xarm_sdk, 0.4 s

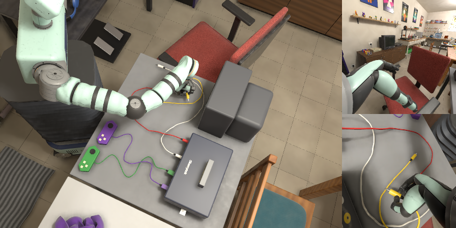R 625 -203 45, 55 -18 -81, -80 14 -58, 1, tips 15 29 90, 15 48 91, 6 37 52. L 480 281 235, 36 -67 -65, -89 -45 -3, 81, tips 13 10 103, 18 -89 104, 3 -89 105. Base. Camera 398 -811 1305, 10 38 -92, 99 -13 5
right.set_servo_cartesian([625.2, -203.3, 45.1, -144.6, -4.0, -102.5])
right.set_gripper_position(14)
right.move_thumb(15.0, 28.7, 90.0)
right.move_index(15.4, 48.0, 91.3)
right.move_middle(5.6, 37.3, 52.5)
left.set_servo_cartesian([480.2, 281.1, 234.8, -177.2, -49.2, -65.3])
left.set_gripper_position(850)
left.move_thumb(12.7, 10.3, 103.3)
left.move_index(17.8, -89.0, 104.3)
left.move_middle(3.4, -89.5, 105.3)
base.move(0.0, 0.0, 0.0)

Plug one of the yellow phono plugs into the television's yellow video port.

right.set_servo_cartesian([642.0, -220.5, 39.2, -147.6, -18.4, -73.9])
right.set_gripper_position(0)
right.move_thumb(15.8, 34.6, 87.1)
right.move_index(16.5, 42.8, 88.5)
right.move_middle(5.6, 37.4, 52.9)
left.set_servo_cartesian([480.2, 281.2, 234.9, -177.1, -49.1, -65.3])
base.move(-0.1, 0.0, 0.0)
